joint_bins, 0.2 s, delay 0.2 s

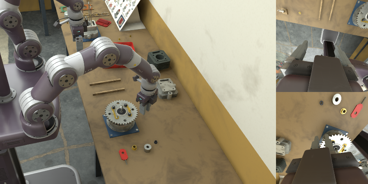R joints -9 40 24 72 1 45 69, 526 -110 138, -1 1 -100, -87 -50 0, 22. L joints 8 -19 22 126 0 50 -8, 285 221 311, 1 1 -100, -1 -100 -1, 94. Torso joints 798. Base. Camera 88 -1007 1199, 29 66 -69, 94 -32 9

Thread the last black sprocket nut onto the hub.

140 150 119 106 128 136 38 60 128 128 128 128 128 128 128 255 128 128 128 128
